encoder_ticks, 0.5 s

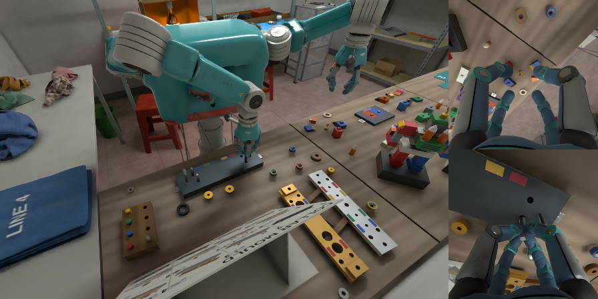R joints 118 13 -104 100 111 -54 22, 319 59 77, -1 1 -100, 23 97 1, 5, tips 0 -10 123, 9 0 123, 0 8 123, -9 0 123. L joints 72 104 -47 129 -63 96 -42, 307 379 257, -1 0 -100, 0 -100 0, 40, tips 0 26 123, 27 0 123, 0 -27 123, -27 0 123. Torso joints 383. Base. Camera 803 -151 576, -71 19 -68, 29 96 -3
3392,2194,860,3182,3316,1439,2299,5,0,-10,123,9,0,123,0,8,123,-9,0,123,2870,3230,1519,3520,1326,3144,1570,40,0,26,123,27,0,123,0,-27,123,-27,0,123,383,0,0,2048

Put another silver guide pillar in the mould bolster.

3387,2187,850,3184,3297,1456,2311,0,0,2,116,-8,-1,113,0,-8,113,7,-1,114,2870,3230,1519,3520,1326,3144,1570,40,0,27,124,27,0,124,0,-27,124,-27,0,124,383,0,0,2048
